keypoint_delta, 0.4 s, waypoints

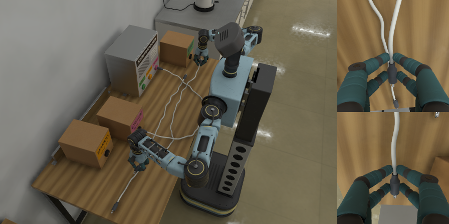R 221 1215 1479, 1 100 4, -95 0 31, 3, tips 19 -6 131, 19 12 131, -19 17 130, -19 -10 130. L -144 1199 670, -3 100 -4, 83 1 -55, 3, tips 19 6 132, 19 -12 132, -19 -14 130, -19 13 130. Base. Camera 2118, 0 76 65, 100 0 0

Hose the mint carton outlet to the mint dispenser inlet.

R511491508492500508499500492t500529480i500458468m500461475r500537473 L529478633485501500504500506t500470479i500542467m500538473r500463473 B500500500
